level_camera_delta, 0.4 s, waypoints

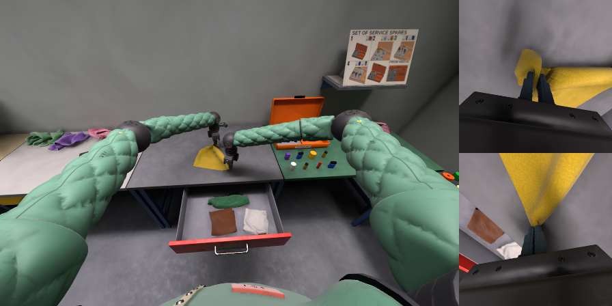R 7 730 622, 0 100 0, 35 0 94, 1. L -101 727 830, 0 100 0, 28 0 -96, 11. Base. Head -5 44. Camera 1580, 0 70 71, 100 0 0

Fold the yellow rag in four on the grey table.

R500500500500500500499 L503504502500500500521 B500500500 E499500
